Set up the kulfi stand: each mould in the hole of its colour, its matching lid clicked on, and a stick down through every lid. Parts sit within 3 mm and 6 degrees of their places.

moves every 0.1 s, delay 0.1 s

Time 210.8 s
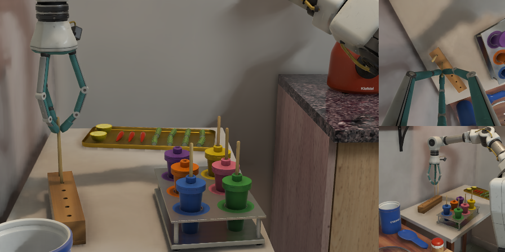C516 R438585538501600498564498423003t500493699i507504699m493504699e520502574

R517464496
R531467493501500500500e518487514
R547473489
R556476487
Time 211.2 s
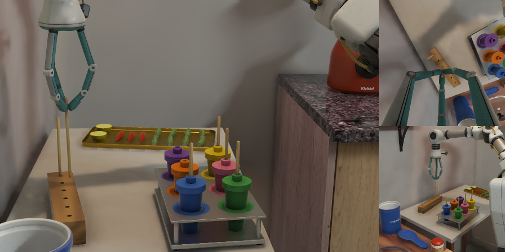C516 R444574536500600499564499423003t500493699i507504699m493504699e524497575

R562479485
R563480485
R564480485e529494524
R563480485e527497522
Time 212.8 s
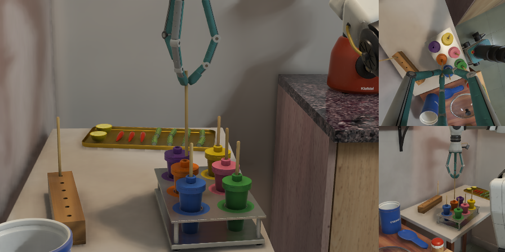C516 R499558523500600500564500423003t500493699i507504699m493504699e552488594

hold
R500501499
R499505500
R499509500
R500511499
R501508499
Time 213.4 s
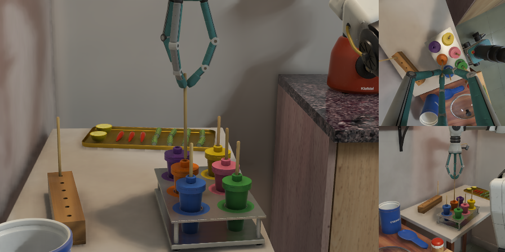C516 R499560523500600500564500423003t500493699i507504699m493504699e552489594

hold
hold
hold
R502506499500500501500
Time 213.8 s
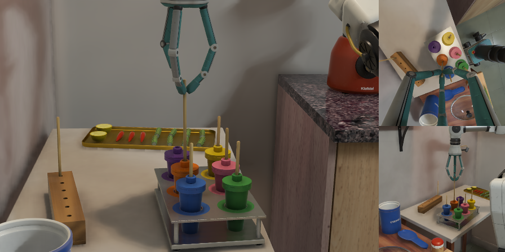C516 R498562523500600500564500423003t500493699i507504699m493504699e551489595

R502515499499500502500e499512509
R503528499e496518511
R503538499499500502500
R502543499i495499499m504498499
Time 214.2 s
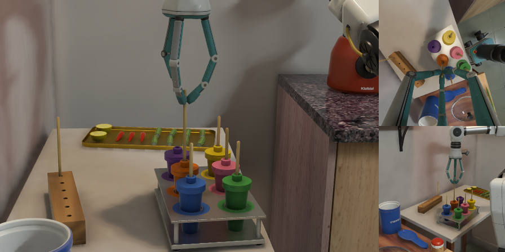C516 R499569523499600499564500423003t500493699i507504699m493504699e551492596

R502542499
R502534499499500501500
R502524499t500502499i497498499m504498499
R501514499t500501500i499499500m501499500
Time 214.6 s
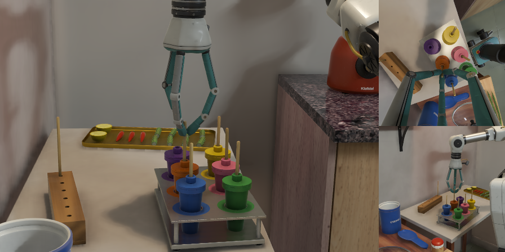C516 R499583523498600499564500423003t500494699i506505699m492505699e548496597

R501507499500500500500t500499500i501500500m499500500
R501503499t500498500i501501500m499501500
Rt500498500i502501500m498501500
Rt500497500i502501500m498502500
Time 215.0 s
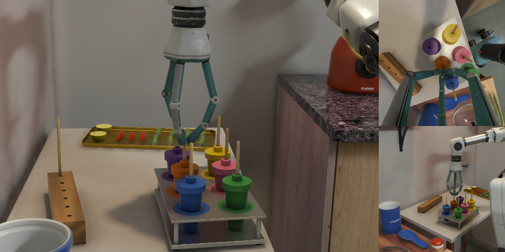C516 R499586523498600498564500423006t500492699i508506700m491505700e547497598

Rt500493500i505503500m495503500
Ri504502500m497502500
Rm498501500
R501497499
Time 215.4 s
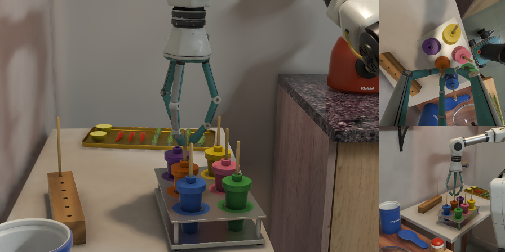C516 R499586523498600498564500423017t500485699i512508700m487508700e547497598

R501492499
R500485500
R496475502
R487470505e503499502
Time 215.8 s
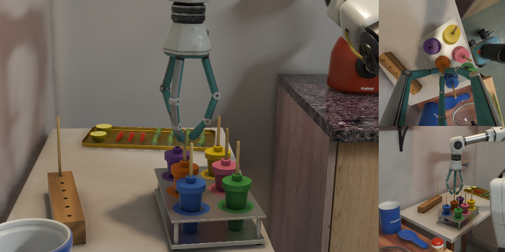C516 R498583523498600498564500423017t500485699i513508700m487508700e548497598

R471472510
R457480516500500499500
R447489520
R442495522499500499500
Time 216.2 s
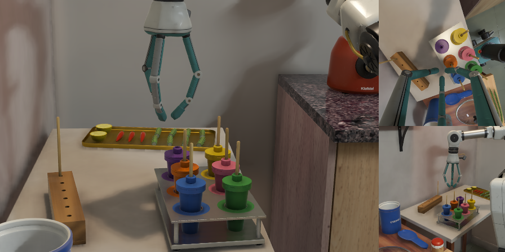C516 R488575527498600498564499423017t500485699i513508700m487508700e547495597

R441499524
R441500524499500499500e476507485
R441501524e473508482
R441501523e471508479
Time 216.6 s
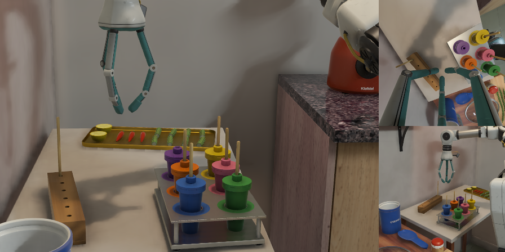C516 R467575536501600497564497423017t500485699i513508700m487508700e540496592

R440502522500500500500e469509475
R443502522e467512473
R448504520
R456505517500500501500
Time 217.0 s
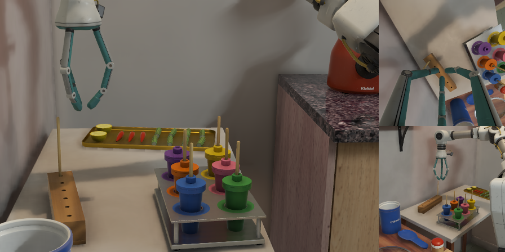C516 R447576544502600496564495423017t500485699i513508700m487508700e530498583

R469506512500500501500
R482506507
hold
hold
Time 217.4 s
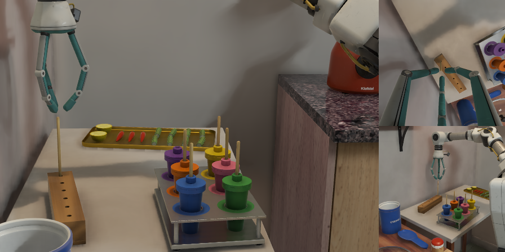C516 R436578549502600496564495424017t500485699i513508700m487508700e522502576

hold
R502504499
R502511499500500501500
R502518499499500502500
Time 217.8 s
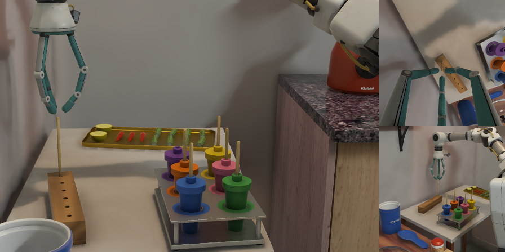C516 R436579549502600496564496424017t500485699i513508700m487508700e522502576

R502520499t500503500i498498500m502499500
R502517499t500503499i496497498m504497498
R502512498500500501500t500504499i494496498m505496498
Rt500501500i498499500m502499500
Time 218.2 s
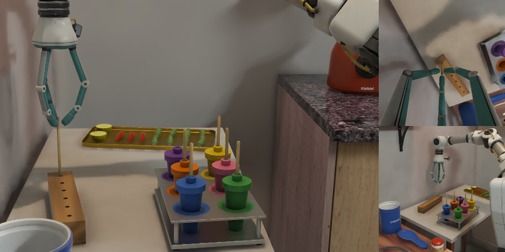C516 R436586549500600495564496424011t500487699i510506699m490506699e522504578

R502501499t500502500i497498500m503499500
Rt500499501i503501501m498502501
Rt500501501i499499501m500500501
Rt500504501i497498501m502498501
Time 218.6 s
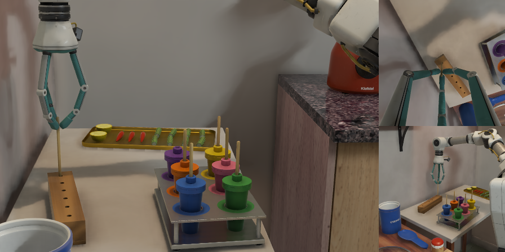C516 R436587549500600495564497424008t500488699i508505699m491505699e522505579

Rt500505500i496498500
Rt500506500i495497500m504497500
Rt500503498i496498498m504498498
Rt500504498i494496497m506497497
hold
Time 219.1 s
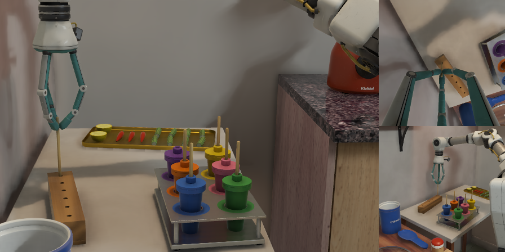C516 R436587549500600495564497424003t500492700i506504700m493504700e522505579

Ri495497498
Rm505497498
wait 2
R502494499
R502487500
R502475500
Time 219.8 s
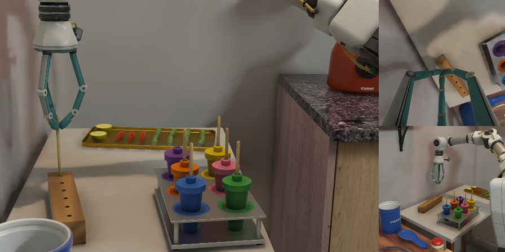C516 R436587549500600495564496424002t500492699i506503699m493504699e522505579

R504465500
R515463499e510489505
R529467497501500500500e518489515
R545473495
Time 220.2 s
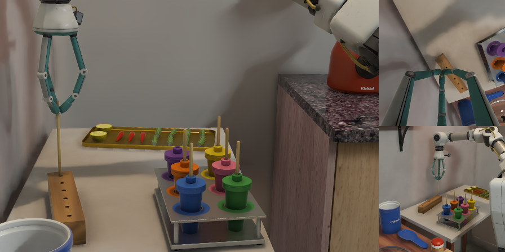C516 R437578549499600495564497424002t500492699i506503699m493504699e524501579

R555476494501500500500
R561478493502500500500
R563479493
R563480492502500499500e533500528
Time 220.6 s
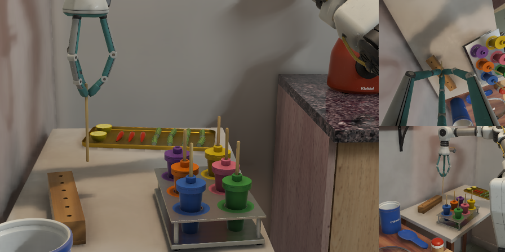C516 R453569547498600496564498424002t500492699i506503699m493504699e536496588

R562481492
R562481493501500498500
R561481493501500498500
R557483493
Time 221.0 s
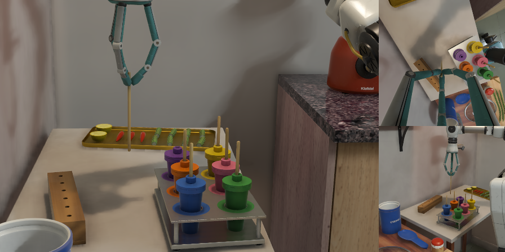C516 R475563544499600498564500423002t500492699i506503699m493504699e548496598

R550486494502500499500
R538493495
R525498496e507510509
R513500498
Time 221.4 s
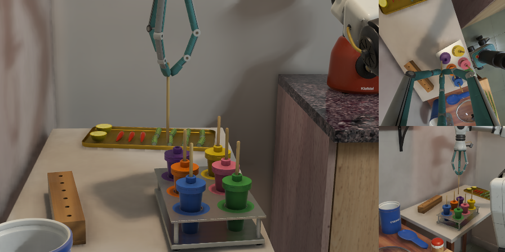C516 R492558542499600500564501423002t500492699i506503699m493504699e557497603

hold
R502499499
hold
hold
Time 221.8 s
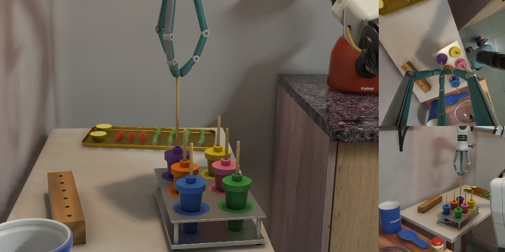C516 R495559542500600500564500423002t500492699i506503699m493504699e558499604

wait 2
R501501498
R501503497
R501507497
R502510497
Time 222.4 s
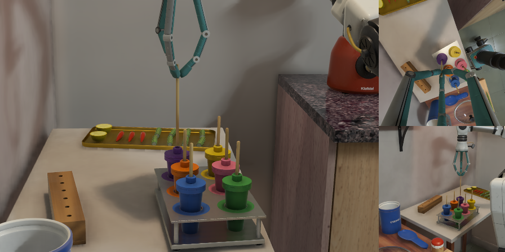C516 R495559542500600500564500423002t500492699i506503699m493504699e557499604

R502508498
R502504499
hold
hold
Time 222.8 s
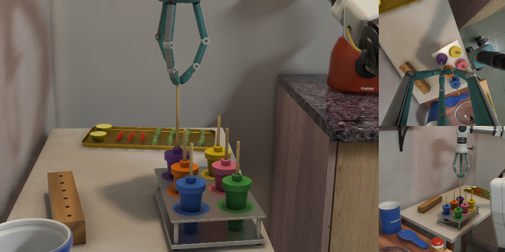C516 R495562541500600500564500423002t500492699i506503699m493504699e557500604

hold
R501506500499500499500
R501515501
R501529501499500498500
R501538501499500498500
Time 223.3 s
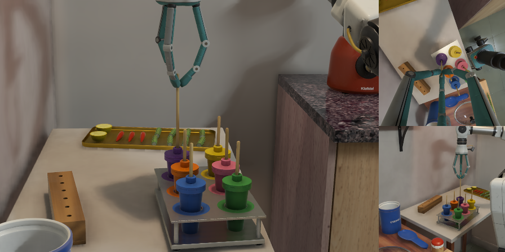C516 R495564542501600500564499423002t500492699i506503699m493504699e557501605

R501543500
R501542500
R501534500e496519506
R502525499t500503499i496499498m504497498
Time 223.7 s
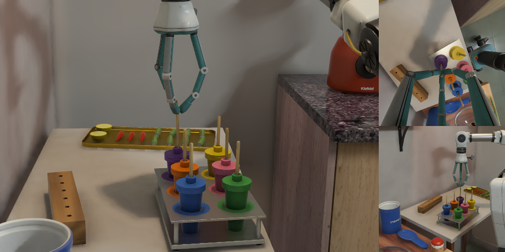C516 R495578542503600499564497423002t500492699i506503699m493504699e555506607

R501514499t500501500i499500500m501499500
R501507499t500499500i501500500m499500500
Rt500498500i501500500m499501500
Rt500498500i502501500m498501500
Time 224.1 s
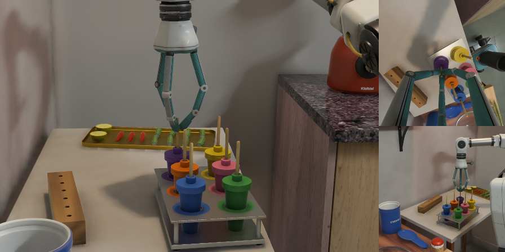C516 R495586542503600499564497423004t500491700i506504700m492504700e555509608

Rt500497500i502501500m498501500
Rt500495500i506503500m495503500
R502499499i505503500
hold
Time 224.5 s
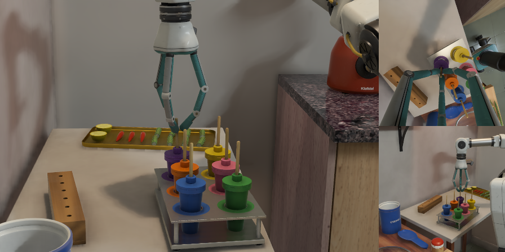C516 R495586542503600499564497423011t500487700i509505700m490506700e554509608

R501498499t500498500i502502500
R501494499t500493500i506504500m494503500
R501489499t500488500i511506500m490506500
R502480499t500488500i511506500m489506500
